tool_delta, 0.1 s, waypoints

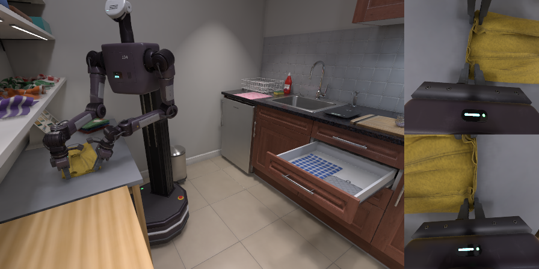R -686 560 820, -5 100 8, 57 9 -82, 12. L -580 557 891, -48 84 -24, -57 -9 82, 12. Base. Camera 1356, -1 39 92, 100 2 0

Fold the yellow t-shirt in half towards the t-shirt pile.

R500498502500500500497 L499502501500500500497 B500500500
